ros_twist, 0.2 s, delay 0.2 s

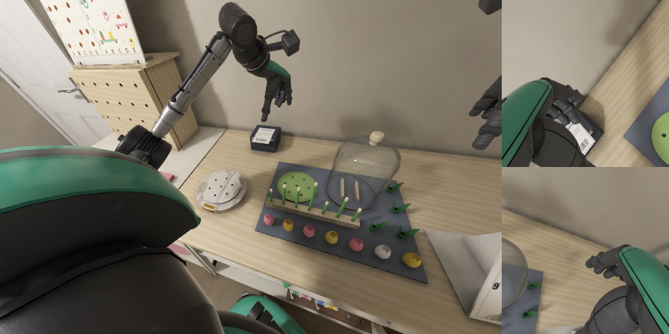R 565 -55 317, 0 0 -100, 100 0 0, 96, tips 15 -12 123, 21 106 124, 4 106 125, -13 107 122, -28 104 102. L 505 323 280, 0 0 -100, -100 0 0, 87, tips 15 12 123, 18 -105 124, 4 -74 120, -13 -83 121, -27 -93 107. Base. Head 42 38. Camera 126 58 501, 49 53 -69, 66 -74 -10

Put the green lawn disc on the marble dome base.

right_twist: {linear: {x: 0.000, y: 0.000, z: 0.000}, angular: {x: 0.00, y: 0.00, z: 0.00}}
right_gripper: {position: 0.096}
right_thumb: {thumb_x: 0.000, thumb_y: 0.000, thumb_z: 0.000}
right_index: {index_x: 0.000, index_y: 0.000, index_z: 0.000}
right_middle: {middle_x: 0.000, middle_y: 0.000, middle_z: 0.000}
right_ring: {ring_x: 0.000, ring_y: 0.000, ring_z: 0.000}
right_little: {little_x: 0.000, little_y: 0.000, little_z: 0.000}
left_twist: {linear: {x: 0.000, y: 0.000, z: 0.000}, angular: {x: 0.00, y: 0.00, z: 0.00}}
left_gripper: {position: 0.072}
left_thumb: {thumb_x: 0.000, thumb_y: 0.000, thumb_z: 0.000}
left_index: {index_x: 0.000, index_y: 0.000, index_z: 0.000}
left_middle: {middle_x: 0.001, middle_y: 0.000, middle_z: -0.006}
left_ring: {ring_x: 0.001, ring_y: 0.000, ring_z: -0.014}
left_little: {little_x: 0.000, little_y: -0.003, little_z: -0.031}
cmd_vel: {linear: {x: 0.000, y: 0.000}, angular: {z: 0.00}}
head: {pan: 0.00, tilt: 0.00}
